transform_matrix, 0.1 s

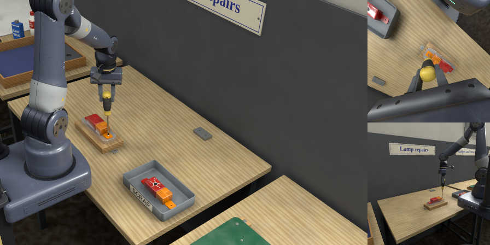R 365 138 229, 0 0 -100, -80 60 0, 31. Base. Camera -383 -1091 1136, 56 60 -57, 76 -64 8
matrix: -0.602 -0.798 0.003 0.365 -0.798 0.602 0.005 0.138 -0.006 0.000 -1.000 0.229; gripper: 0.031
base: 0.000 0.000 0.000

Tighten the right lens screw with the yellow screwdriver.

matrix: -0.804 -0.594 0.004 0.364 -0.594 0.804 0.003 0.139 -0.005 0.000 -1.000 0.232; gripper: 0.022
